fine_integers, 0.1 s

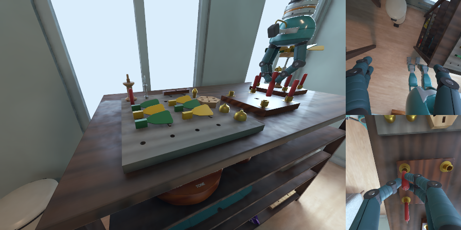R 299 -532 124, -1 1 -100, 97 -23 -1, 4, tips 0 -11 145, 12 10 146, -12 10 146. L 473 243 299, 0 0 -100, 0 -100 0, 126, tips 0 75 145, 12 -74 147, -12 -74 147. Base. Head -35 25. Camera 175 -53 170, 74 -52 -42, -57 -82 0
29937,-53230,12426,-24493,-19463,42,392,0,-1077,14490,1151,1019,14620,-1152,1032,14624,47251,24321,29912,31410,11,-59,12610,0,7514,14544,1151,-7404,14656,-1152,-7404,14655,0,0,0,-6108,4367

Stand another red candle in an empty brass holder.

29927,-53101,11926,-24624,-19567,-36,0,0,-275,14171,1151,422,14332,-1151,359,14347,47244,24322,29912,31409,10,-60,12610,0,7514,14544,1152,-7404,14656,-1151,-7404,14655,-13,-14,0,-6086,4372
